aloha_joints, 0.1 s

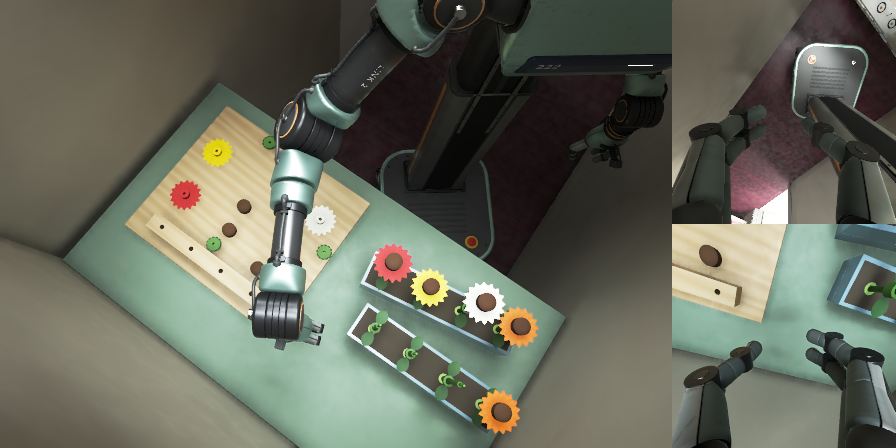R joints 14 38 81 38 -95 -80, 480 -482 183, 3 1 -100, 27 96 2, 49, tips 0 -33 146, 12 33 147, -12 32 146. L joints -59 3 114 0 -55 93, 55 254 12, 0 3 -100, 1 -100 -3, 39, tips 0 29 145, 12 -28 147, -12 -28 147. Torso joints 932. Base. Camera 527 -403 1168, -25 1 -97, 2 100 1
[-1.024, 0.045, 1.985, -0.005, -0.959, 1.623, 0.31, 0.000, 0.029, 0.145, 0.012, -0.028, 0.147, -0.012, -0.028, 0.147, 0.240, 0.663, 1.412, 0.659, -1.651, -1.390, 0.39, 0.000, -0.033, 0.146, 0.012, 0.033, 0.147, -0.012, 0.032, 0.146, 0.932, 0.000, 0.000, 0.000]

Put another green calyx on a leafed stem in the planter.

[-1.024, 0.045, 1.985, -0.006, -0.958, 1.624, 0.31, 0.000, 0.029, 0.146, 0.012, -0.028, 0.147, -0.012, -0.028, 0.147, 0.093, 0.793, 1.429, 0.801, -1.530, -1.351, 0.39, 0.000, -0.033, 0.145, 0.012, 0.032, 0.147, -0.012, 0.033, 0.146, 0.932, 0.000, 0.000, 0.000]
